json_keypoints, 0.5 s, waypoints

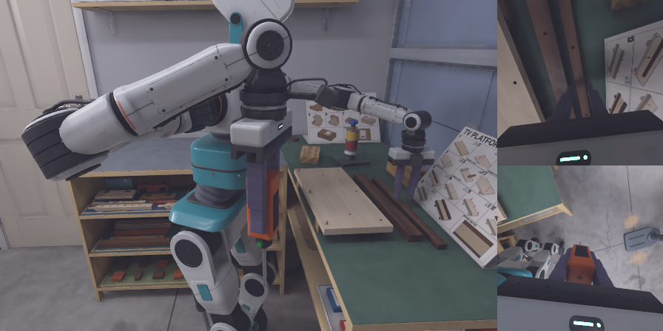R 298 -421 283, 0 0 -100, -1 -100 0, 42. L 557 247 54, 0 0 -100, 92 39 0, 34. Base. Camera 450 -829 542, -37 85 -36, 92 39 -2
{"right": {"points": [297.8, -420.3, 403.1, 298.2, -389.9, 283.0, 297.3, -451.7, 283.3]}, "left": {"points": [557.0, 247.1, 174.3, 581.8, 257.9, 54.3, 531.6, 236.8, 54.4]}, "base": [0.0, 0.0, 0.000]}

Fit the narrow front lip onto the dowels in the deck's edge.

{"right": {"points": [297.7, -420.1, 404.2, 298.0, -394.8, 284.0, 297.2, -446.5, 284.3]}, "left": {"points": [557.3, 247.4, 163.3, 581.8, 258.9, 43.2, 532.1, 236.4, 43.3]}}
